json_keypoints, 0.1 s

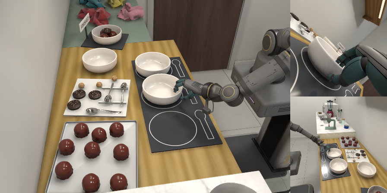R 487 96 47, 38 -45 -81, 52 -62 59, 26, tips 12 20 104, 17 58 105, 3 59 105. Base. Camera 748 859 697, -12 -76 -64, -99 16 0
{"arm": {"points": [441.6, 149.2, 144.6, 475.5, 109.9, 34.1, 499.3, 81.5, 60.9], "thumb": [12.3, 20.2, 104.3], "index": [17.2, 58.2, 105.3], "middle": [2.9, 58.9, 105.4]}, "base": [0.0, 0.0, 0.000]}

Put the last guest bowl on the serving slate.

{"arm": {"points": [446.3, 143.3, 187.4, 480.1, 103.9, 76.8, 503.9, 75.5, 103.7], "thumb": [12.2, 20.3, 104.3], "index": [17.2, 57.6, 104.6]}, "base": [-0.1, 0.1, 0.000]}
